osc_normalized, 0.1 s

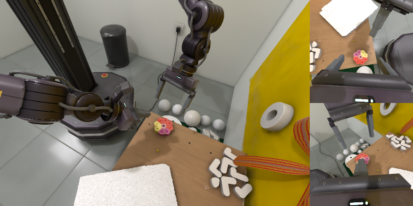R 488 -156 568, 45 62 -64, 81 -59 -1, 0. L 541 -74 571, -11 -46 -88, -97 23 0, 104. Camera 627 -394 969, -26 57 -78, 89 45 3

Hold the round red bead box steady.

[-0.003, 0.003, -0.052, 0.000, 0.000, 0.000, 1.00, 0.002, 0.003, -0.047, 0.000, 0.000, 0.000, -0.89]
